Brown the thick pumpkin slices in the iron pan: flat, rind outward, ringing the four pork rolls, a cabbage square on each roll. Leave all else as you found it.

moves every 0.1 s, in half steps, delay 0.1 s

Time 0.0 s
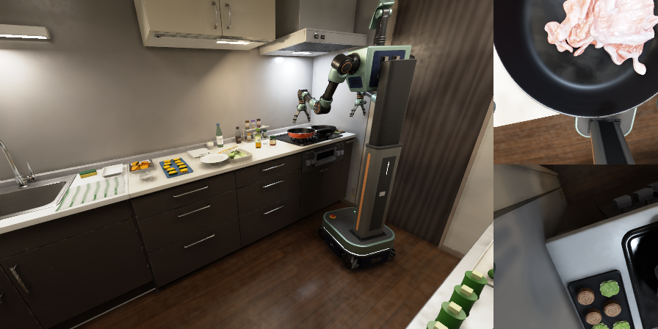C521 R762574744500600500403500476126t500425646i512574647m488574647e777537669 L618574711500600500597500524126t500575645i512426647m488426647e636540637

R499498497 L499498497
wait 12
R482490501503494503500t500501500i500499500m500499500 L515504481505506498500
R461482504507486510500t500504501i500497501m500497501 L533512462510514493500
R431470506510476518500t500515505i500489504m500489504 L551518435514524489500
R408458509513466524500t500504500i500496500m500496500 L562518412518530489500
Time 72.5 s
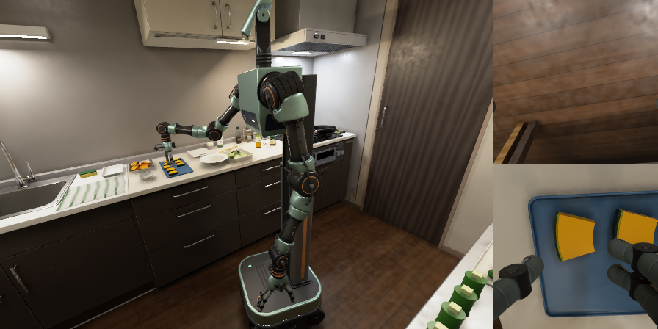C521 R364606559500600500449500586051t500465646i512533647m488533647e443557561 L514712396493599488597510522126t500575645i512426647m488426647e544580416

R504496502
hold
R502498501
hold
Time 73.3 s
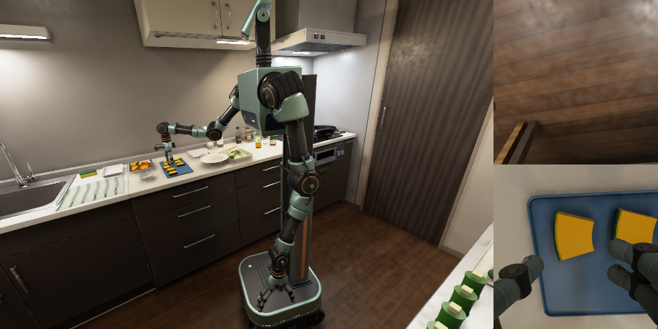C521 R364606559500600500449500586051t500465646i512533647m488533647e443557562 L514712396493599488597510522126t500575645i512426647m488426647e544580416

R501516498
R500536496
R501548494
R500546496502502501500
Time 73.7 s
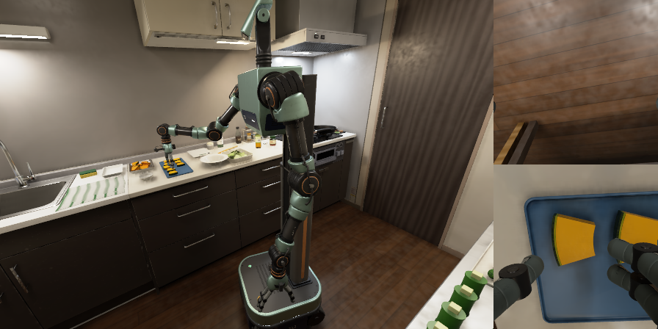C521 R364610559500600500449500586051t500465646i512533647m488533647e443558561 L514712396493599488597510522126t500575645i512426647m488426647e544580416

R501540498
R503530499
R503518499500500500500
R503508499
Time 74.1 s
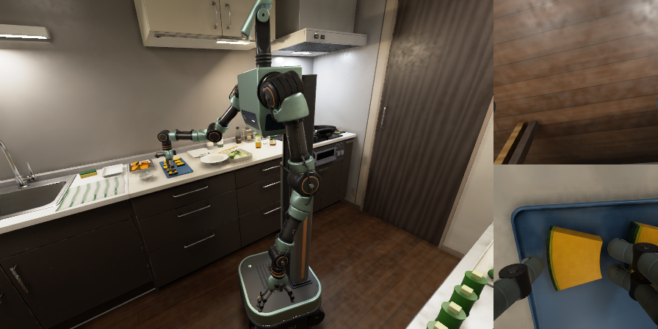C521 R364619558500600500450500586051t500465646i512533647m488533647e443559558 L514712396493599488597510522126t500575645i512426647m488426647e544580416

R501502498
hold
hold
hold
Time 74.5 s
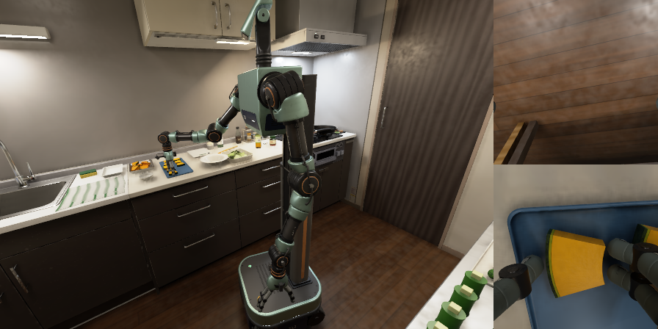C521 R364621558500600500450500586051t500465646i512533647m488533647e443559557 L514712396493599488597510522126t500575645i512426647m488426647e544580416

hold
hold
R502498501t500503500i500497500m500497500
Rt500505500i500494500m500494500
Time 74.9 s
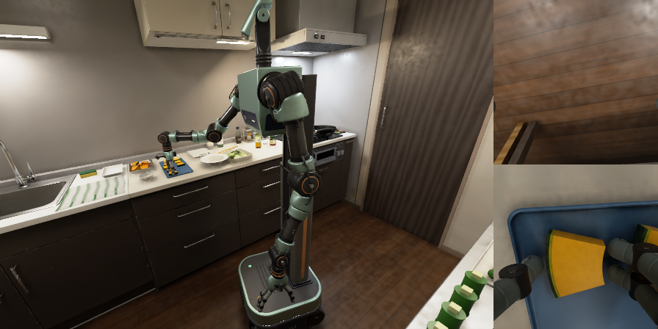C521 R364621558500600500450500586051t500465646i512533647m488533647e443559557 L514712396493599488597510522126t500575645i512426647m488426647e544580416

Rt500505500
Rt500505500i500494500m500494500
Rt500502499i500498499m500498499
Rt500505499i500496499m500496499
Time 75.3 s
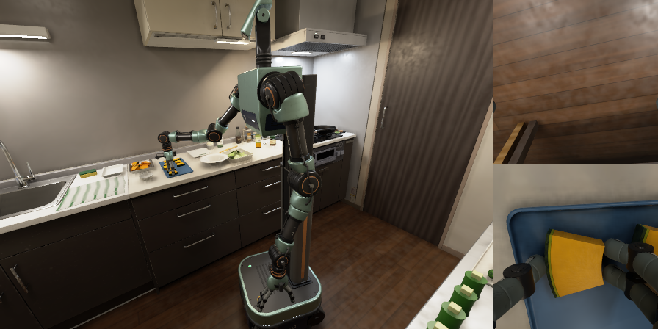C521 R364620558500600500450500586044t500469646i512529647m488529647e443559557 L514712396493599488597510522126t500575645i512426647m488426647e544580416

Rt500507498i500495498m500495498
Ri500495499
Rm500495499
hold
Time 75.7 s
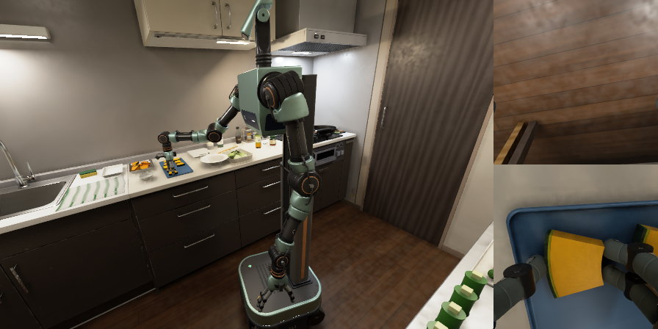C521 R364621558500600500450500586043t500469645i512529647m488529646e443559557 L514712396493599488597510522126t500575645i512426647m488426647e544580416

hold
R502492501
R502484501
R502472501
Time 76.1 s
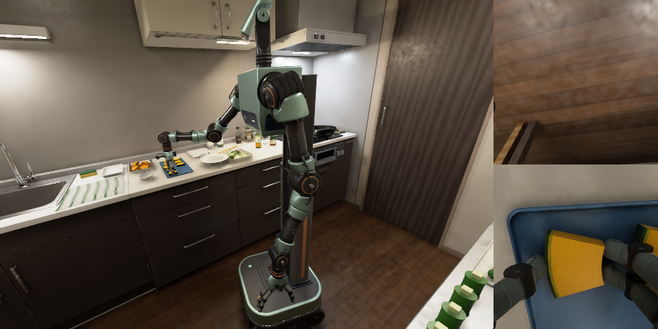C521 R364620558500600500450500586043t500469645i512529647m488529647e443559558 L514712396493599488597510522126t500575645i512426647m488426647e544580416

R502460501500498500500
R497434507496490505500
R489408515493482510500
R491386524493472515500
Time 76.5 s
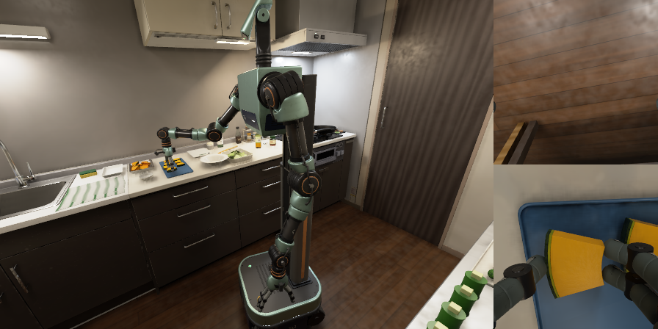C521 R363611559499600499447500585043t500469645i512529647m488529647e443558560 L514712396493599488597509522126t500575645i512426647m488426647e544580416

R501374531493464515500
R517372541498458510500
R531380552501458507500
R544402568504464502500
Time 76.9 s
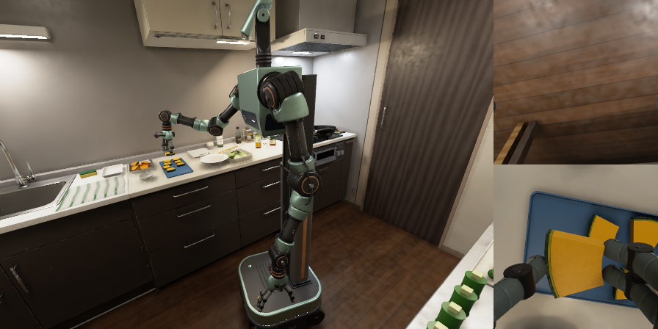C521 R363585566490599494427497569043t500469645i512529647m488529647e444551574 L514712396493599488597510522126t500575645i512426647m488426647e544580416

R550428582507470494500
R544456573508480493500
R529478553505490494500
R515492531
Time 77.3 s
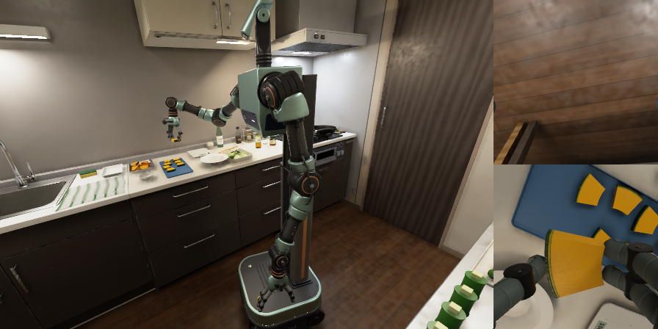C521 R372569582493600496414495550042t500469645i512529647m488529647e450539590 L514712396493599488597510522126t500575645i512426647m488426647e544580416

R505498509501500498500
R503498499
hold
hold
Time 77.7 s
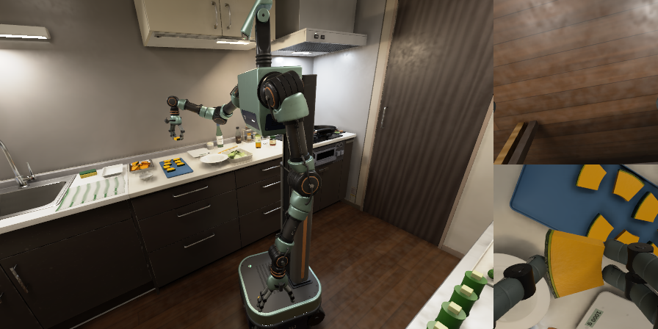C521 R373569586495600497413497549042t500469645i512529647m488529647e451537592 L514712396493599488597509522126t500575645i512426647m488426647e544580416

hold
hold
R503498497
hold
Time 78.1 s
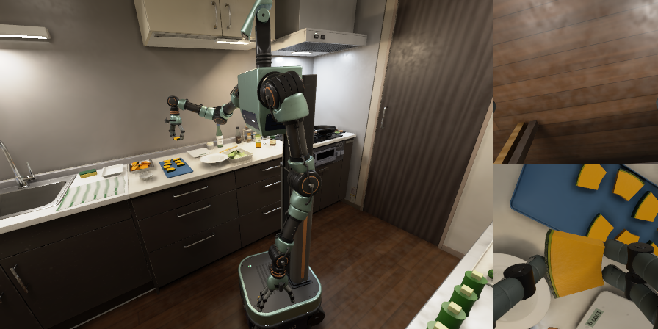C521 R374569586495600497413497549042t500469645i512529647m488529647e451537592 L514712396493599488597510522126t500575645i512426647m488426647e544580416

hold
hold
hold
B499498498
